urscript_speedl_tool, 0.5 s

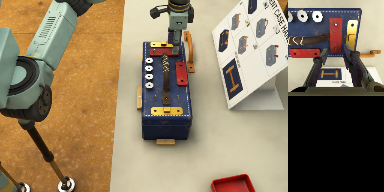R 96 665 749, 0 100 0, 1 0 100, 43. Base. Camera 1639, -1 78 62, 100 1 0

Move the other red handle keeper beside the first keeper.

speedl(in_tool([0.000, 0.000, 0.036, 0.00, 0.00, 0.00]), a=5)
rq_move(164)
set_base([0.000, 0.000, 0.000])
